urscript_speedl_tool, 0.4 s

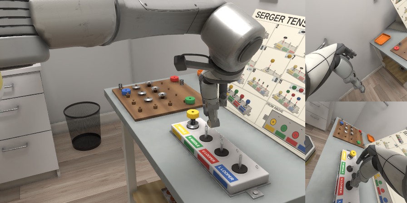R 111 316 596, -1 100 -1, 3 1 100, 21, tips 15 25 123, 17 76 124, 7 47 80, -11 43 71. L -96 134 1250, 0 100 0, -97 0 -24, 104, tips 9 10 133, 25 -112 135, 6 -113 135, -11 -113 131. Base. Camera 1222, -2 41 91, 100 4 0

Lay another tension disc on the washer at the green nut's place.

speedl(in_tool([0.132, 0.239, 0.010, 0.00, 0.00, 0.36]), a=5) # right
rq_move(204) # right
set_thumb([0.000, 0.000, 0.000]) # right
set_index([0.000, 0.000, 0.000]) # right
set_middle([0.000, 0.000, 0.000]) # right
set_ring([0.000, 0.000, 0.000]) # right
speedl(in_tool([-0.001, 0.000, 0.000, 0.00, 0.00, 0.00]), a=5) # left
rq_move(0) # left
set_thumb([0.000, 0.000, 0.000]) # left
set_index([0.000, 0.000, 0.000]) # left
set_middle([0.000, 0.000, 0.000]) # left
set_ring([0.000, 0.000, 0.000]) # left
set_base([0.000, 0.000, 0.000])
